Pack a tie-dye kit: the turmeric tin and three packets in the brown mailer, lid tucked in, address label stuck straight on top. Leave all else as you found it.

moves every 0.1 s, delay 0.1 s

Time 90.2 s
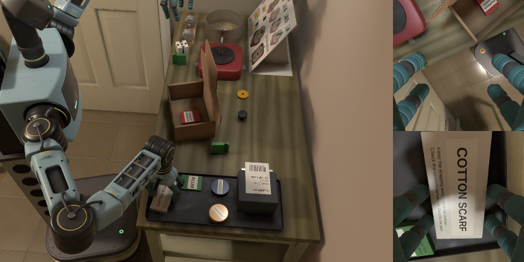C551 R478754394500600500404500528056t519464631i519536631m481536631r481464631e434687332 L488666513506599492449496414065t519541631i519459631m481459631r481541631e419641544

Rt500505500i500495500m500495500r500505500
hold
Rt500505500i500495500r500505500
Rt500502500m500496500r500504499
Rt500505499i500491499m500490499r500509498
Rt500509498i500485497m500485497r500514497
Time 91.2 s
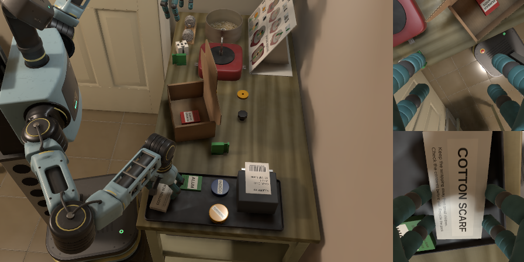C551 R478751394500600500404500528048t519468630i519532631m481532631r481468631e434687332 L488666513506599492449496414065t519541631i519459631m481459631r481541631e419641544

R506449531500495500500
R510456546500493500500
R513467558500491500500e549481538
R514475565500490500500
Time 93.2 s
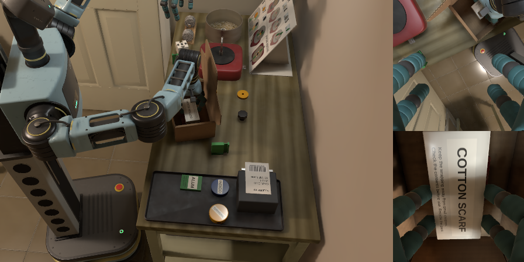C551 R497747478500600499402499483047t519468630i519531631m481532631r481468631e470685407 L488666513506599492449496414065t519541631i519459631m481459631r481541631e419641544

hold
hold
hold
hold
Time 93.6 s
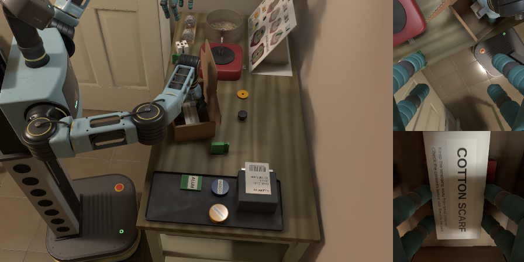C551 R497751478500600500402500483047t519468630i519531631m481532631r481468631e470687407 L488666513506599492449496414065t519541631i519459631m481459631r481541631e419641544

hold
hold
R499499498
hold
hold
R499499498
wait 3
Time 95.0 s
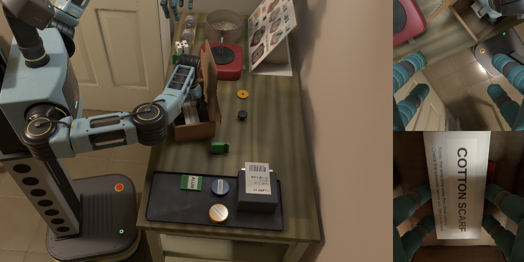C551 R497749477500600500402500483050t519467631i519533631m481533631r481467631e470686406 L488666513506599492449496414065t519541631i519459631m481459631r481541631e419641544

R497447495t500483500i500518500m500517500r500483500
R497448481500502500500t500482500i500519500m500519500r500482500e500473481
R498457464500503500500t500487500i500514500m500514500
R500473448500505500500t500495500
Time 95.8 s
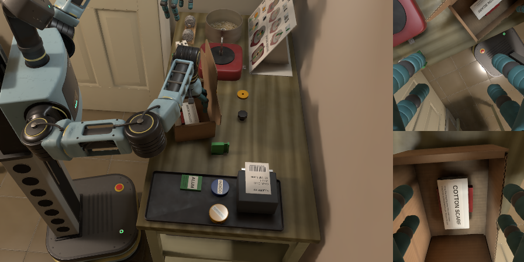C551 R497728458501600500401501489089t519447631i519552631m481552631r481447631e470675385 L488666513506599491449496414065t519541631i519459631m481459631r481541631e419641544

R501503430499507501500
R501506430499507501500
R501510430499507500500
R501515431499507500500
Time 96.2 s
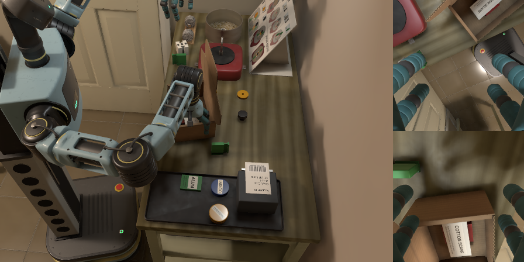C551 R498729435500600500400500497089t519447631i519552631m481553631r481447631e465677366 L488666513506599491449496414065t519541631i519459631m481459631r481541631e419641544

R500520433499508500500
R500527437499507501500
R499532443499506501500e472512466
R499535459500504500500e480509478
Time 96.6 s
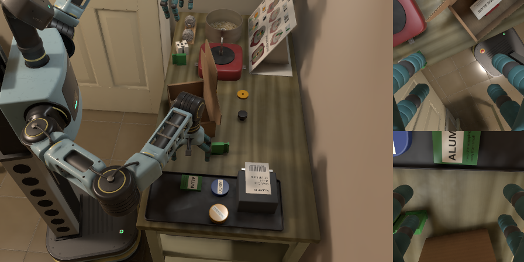C551 R498735413501600500400501505089t519447631i519552631m481553631r481447631e455681349 L488666513506599492449496414065t519541631i519459631m481459631r481541631e419641544

R499533476500503500500e488508487
R499523489
R499512496
hold
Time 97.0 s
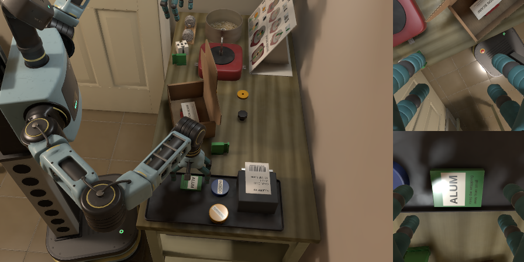C551 R499745402500600500400500509089t519447631i519553631m481553631r481447631e450684343 L488666513506599492449496414065t519541631i519459631m481459631r481541631e419640544

hold
hold
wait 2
R499499502
hold
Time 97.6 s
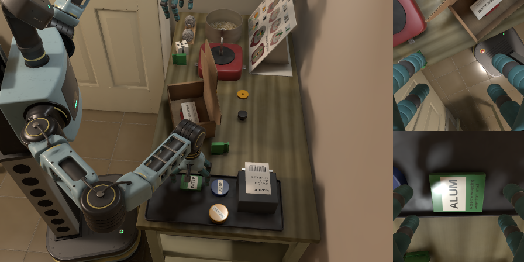C551 R499747402500600500400500510089t519447631i519553631m481553631r481447631e449684343 L488666513506599492449496414065t519541631i519459631m481459631r481541631e419640545

hold
hold
hold
R499508501t500505500i500496500m500496500r500505500
R499516501
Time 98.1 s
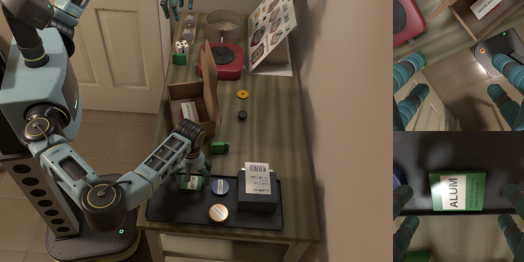C551 R499746402500600500400500510089t519447631i519553631m481553631r481447631e450684343 L488666513506599492449496414065t519541631i519459631m481459631r481541631e419640544

R499521501t500505500m500496500r500505500
R499520500t500505500i500496500m500496500r500505500
R499514500t500505500i500496500m500496500r500505500
R499508500t500505500i500496500m500496500r500505500
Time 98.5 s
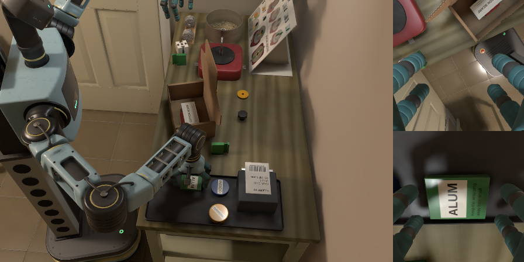C551 R499752402500600500400500510079t519453631i519549631m481548631r481453631e450686344 L488666513506599492449496414065t519541631i519459631m481459631r481541631e419640544

Rt500505500i500496500m500496500r500505500
Rt500505500i500496500m500496500r500505500
Rt500505500i500496500m500496500r500505500
Rt500505500i500496500m500496500r500505500
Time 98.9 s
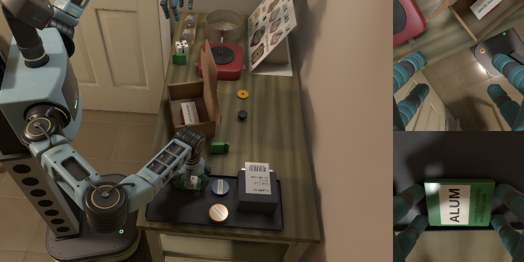C551 R499754402500600500400500510068t519460631i519544631m481544631r481458631e450687344 L488666513506599492449496414065t519541631i519459631m481459631r481541631e419640545

Rt500499500i500501500m500501500r500505500
Rt500503500i500495500m500495500
R499493500t500506500i500489500m500489500r500509500
R499481501t500510499i500485499m500485499r500514499
R499465506500499500500r500515498
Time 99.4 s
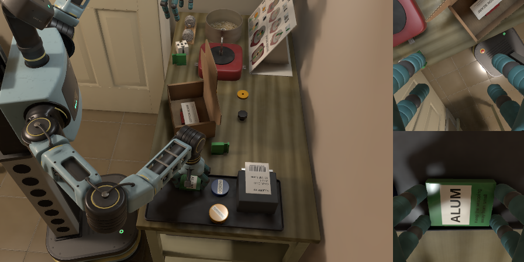C551 R499753402500600500400500510064t519462631i519542631m481542631r481461631e450687344 L488666513506599492449496414065t519541631i519459631m481459631r481541631e419640545

R498451514500498500500
R498448527499496500500
R498453542499495500500
R498463555500494500500e528484536
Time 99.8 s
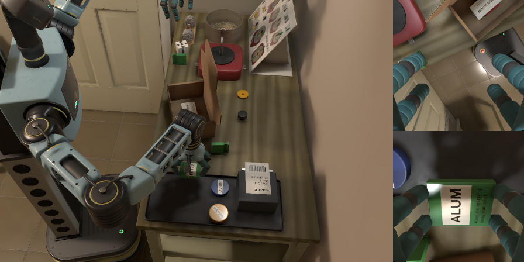C551 R499739408500600500400500507062t519463631i519542631m481541631r481463631e452683345 L488666513506599492449496414065t519541631i519459631m481459631r481541631e419640544

R498472563500493500500e530483544
R497480566500493500500
R497486568500493500500
R496490569501493500500
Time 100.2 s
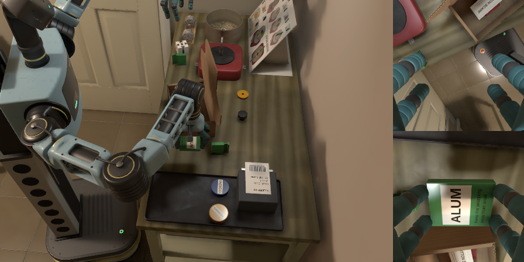C551 R498730428500600499400500499062t519463631i519542631m481541631r481463631e461677358 L488666513506599492449496414065t519541631i519459631m481459631r481541631e419641544

R496495569501493500500
R496498570501492500500
R496499570501492500500
R497503569501493499500
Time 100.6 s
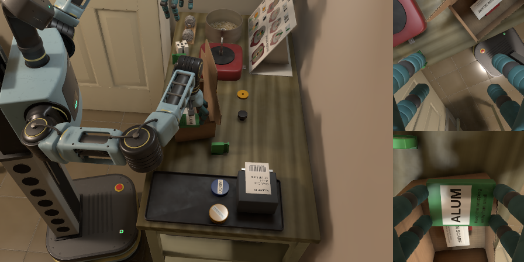C551 R498728451499600499400499491062t519463631i519542631m481541631r481463631e469676378 L488666513506599492449496414065t519541631i519459631m481459631r481541631e419641544

R497510566501493499500
R498525554501494499500
R500542535
R502549517
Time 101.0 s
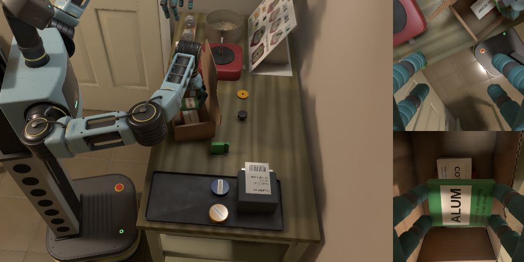C551 R497732472499600499401499483062t519463631i519542631m481541631r481463631e470677398 L488666513506599492449496414065t519541631i519459631m481459631r481541631e419641544

R502545505
R501533500
hold
hold
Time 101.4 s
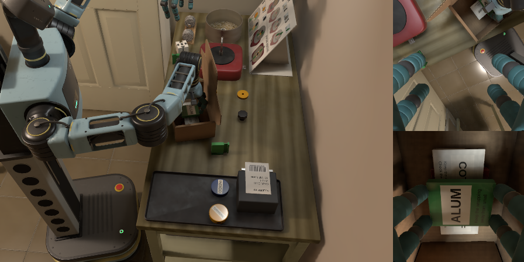C551 R498746474500600499402500482062t519463631i519542631m481541631r481463631e470684403 L488666513506599492449496414065t519541631i519459631m481459631r481541631e419641544

hold
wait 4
R499500498
hold
R500500498
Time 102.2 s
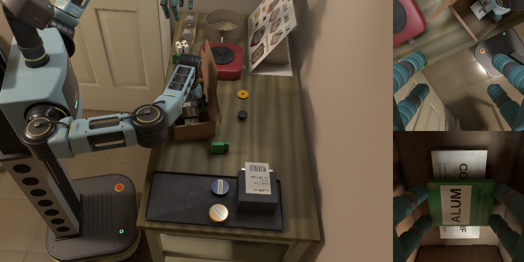C551 R498747474500600500402500482062t519463631i519542631m481541631r481463631e470685403 L488666513506599492449496414065t519541631i519459631m481459631r481541631e419641544

hold
hold
hold
R499498499t500506499i500490499m500490499r500510499
R499494499t500502500i500497500m500497500r500503500
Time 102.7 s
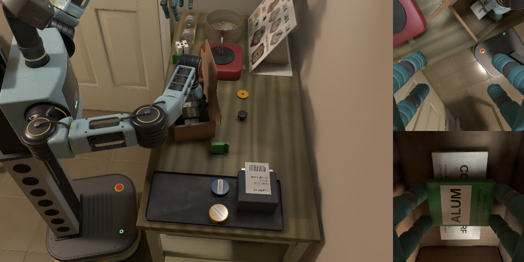C551 R498747474500600500402500483062t519463631i519542631m481541631r481463631e470685403 L488666513506599492449496414065t519541631i519459631m481459631r481541631e419641544

R498485499t500499500i500501500m500501500r500499500
R498473498t500497500i500503500m500503500r500497500
R498458494500496500500t500495500i500505500m500505500r500495500
R498449489500492500500t500481500i500517500m500517500r500482500
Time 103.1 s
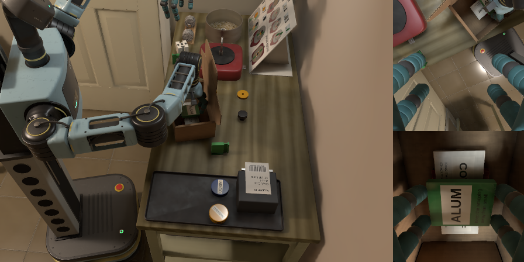C551 R498743474500600500402500483067t519461631i519544631m481544631r481461631e470683402 L488666513506599492449496414065t519541631i519459631m481459631r481541631e419641544

R499456481500486500500t500481500r500482500
R500471475500481500500t500487500i500508500m500509500
R501485470500477500500m500502499
R502494468500475500500r500498500
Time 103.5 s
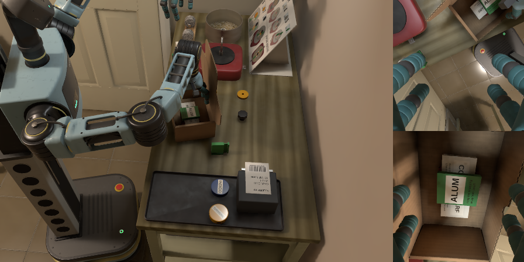C551 R498729469501600500405501470100t519443631i519559632m481558632r481444631e470677397 L488666513506599491449496414065t519541631i519459631m481459631r481541631e419641544

R503498468499474500500
R503499468499474500500t500501500
R502499469499474501500
R502499469500475501500
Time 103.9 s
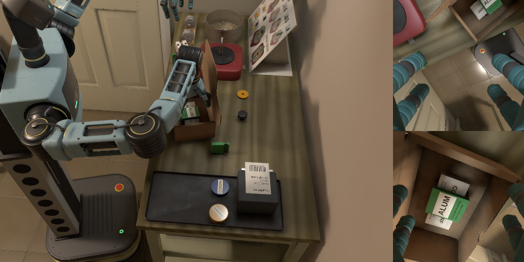C551 R499728459501600500417501444100t519442631i519558632m481558631r481442631e470677388 L488666513506599492449496414065t519541631i519459631m481459631r481541631e419641544

R502500468500475500500
R503500468500475500500
R503501468500475500500
R503501468500475500500
